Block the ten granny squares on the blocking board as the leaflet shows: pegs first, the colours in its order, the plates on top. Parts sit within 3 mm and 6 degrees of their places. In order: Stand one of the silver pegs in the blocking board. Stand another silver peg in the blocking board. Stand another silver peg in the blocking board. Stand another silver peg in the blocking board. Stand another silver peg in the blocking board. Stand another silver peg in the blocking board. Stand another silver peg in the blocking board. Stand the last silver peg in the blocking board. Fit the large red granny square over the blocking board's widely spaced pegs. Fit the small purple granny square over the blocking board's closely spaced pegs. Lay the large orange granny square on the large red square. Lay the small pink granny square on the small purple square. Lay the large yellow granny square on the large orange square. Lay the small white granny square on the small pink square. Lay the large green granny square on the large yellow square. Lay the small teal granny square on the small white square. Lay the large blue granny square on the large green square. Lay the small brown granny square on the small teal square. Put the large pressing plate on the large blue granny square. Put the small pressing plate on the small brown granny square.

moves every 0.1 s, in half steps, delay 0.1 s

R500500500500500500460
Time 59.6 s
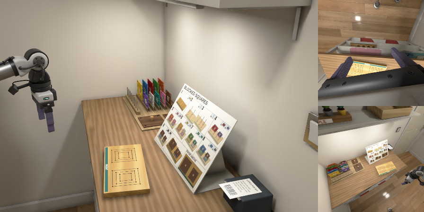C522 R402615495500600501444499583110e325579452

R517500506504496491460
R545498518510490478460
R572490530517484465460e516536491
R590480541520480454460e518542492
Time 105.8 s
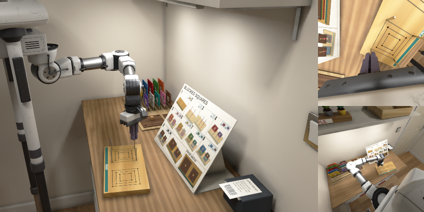C522 R475656541500600500433500425003e452590628

R500512500
R500512500
R500510500
R500508500
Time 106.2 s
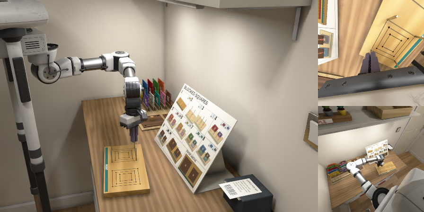C522 R475658541500600500433500425003e452591627

hold
hold
R501502502500502500515
hold
hold
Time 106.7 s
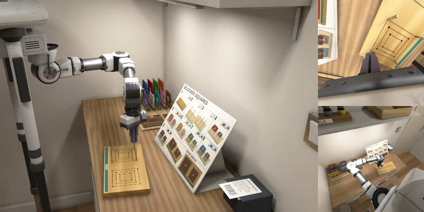C522 R475658541500600500433500426003e452592627

hold
R500502500
hold
R500492500
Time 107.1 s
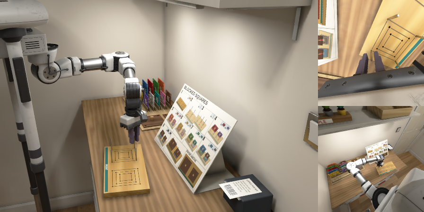C522 R475659541500600500433500426018e452592628

R500470500
R501450502
R500442504
R501446518
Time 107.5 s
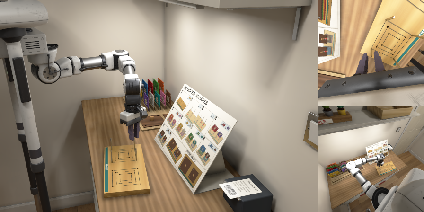C522 R475653541500600501433501426018e452589628

R504462551
R504480583
R504492608501498502500e435504579
R504500620
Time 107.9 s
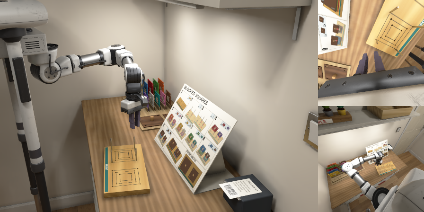C522 R475645552500600500433501426018e446584636

R503506625
R498506626500500500500
R494506626
R489506626
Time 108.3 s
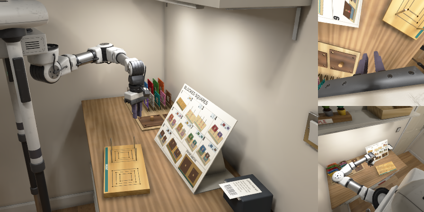C522 R476645578500600500433500425018e427586654

R486504625
R484504625
R481502624
R479500625e405506527
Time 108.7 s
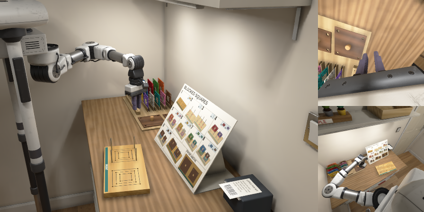C522 R473646605500600500433500425018e406586665

R477500624e411508521
R476500622500500500500
R476500622
R474502623
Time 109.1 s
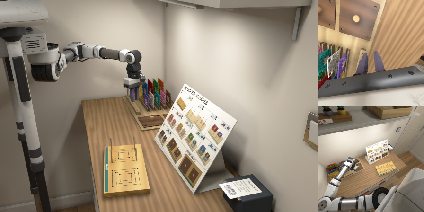C522 R468646632500600500433500426018e386587670

R477502624
R477504621
R480506610502500499500
R484508597e474510499
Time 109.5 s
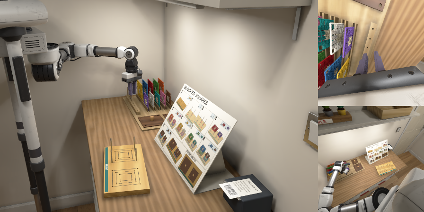C522 R462647659500600500433500426018e373587670

R488512571
R493510548
R499504522
R500502504
